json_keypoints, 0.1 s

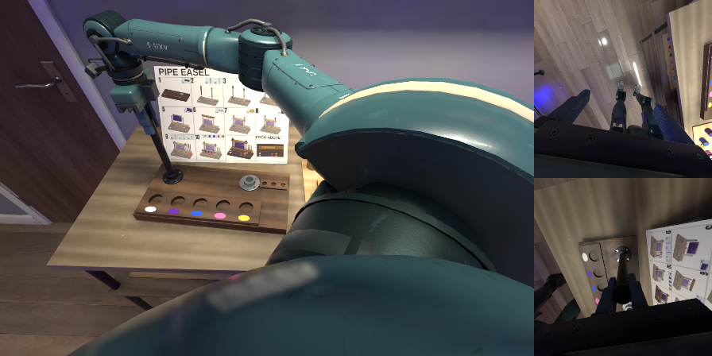R 591 -312 222, -1 -1 -100, 56 -83 0, 20. L 376 180 337, 0 0 -100, 0 -100 0, 110. Base. Head -56 48. Camera 73 -65 580, 37 -55 -74, -83 -56 0
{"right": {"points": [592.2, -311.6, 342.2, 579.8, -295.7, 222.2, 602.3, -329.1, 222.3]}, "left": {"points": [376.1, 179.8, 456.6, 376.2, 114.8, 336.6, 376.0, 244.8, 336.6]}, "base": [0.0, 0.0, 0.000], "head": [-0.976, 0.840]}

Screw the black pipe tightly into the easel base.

{"right": {"points": [592.5, -312.0, 342.4, 585.3, -303.5, 222.5, 596.5, -320.4, 222.3]}, "left": {"points": [376.1, 179.9, 456.4, 376.2, 114.9, 336.4, 376.0, 244.8, 336.3]}, "base": [-0.1, 0.0, 0.000]}
